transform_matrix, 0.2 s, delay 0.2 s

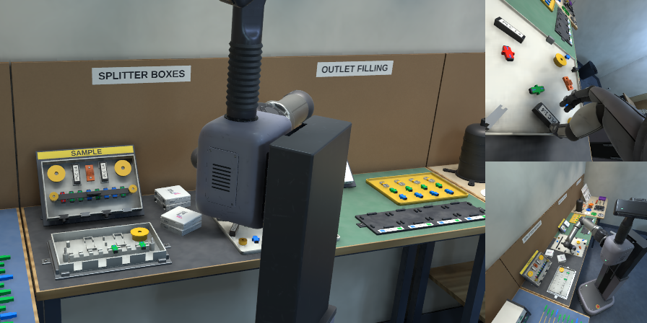R 225 -371 51, 0 1 -100, -96 -27 0, 32, tips 13 17 105, 20 62 105, 5 61 105, -8 34 56. Base. Camera -486 1126 857, 40 -85 -36, -89 -44 6
matrix: 0.267 -0.964 -0.003 0.225 -0.964 -0.267 0.007 -0.371 -0.007 0.001 -1.000 0.051; gripper: 0.032; thumb: 0.013 0.017 0.105; index: 0.020 0.062 0.105; middle: 0.005 0.061 0.105; ring: -0.008 0.034 0.056
base: 0.000 0.000 0.000

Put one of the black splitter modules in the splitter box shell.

matrix: 0.265 -0.964 -0.002 0.225 -0.964 -0.265 0.005 -0.371 -0.005 0.001 -1.000 0.047; index: 0.021 0.061 0.105
